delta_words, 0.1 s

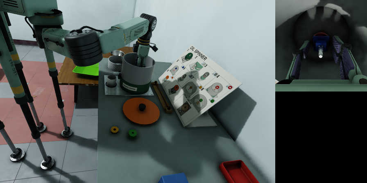R 69 385 733, -1 100 0, 21 0 -98, 56. Base. Camera 505, 10 59 80, 98 -17 0

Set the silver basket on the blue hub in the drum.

R up 40 tipaway 0 open 14 B500500500
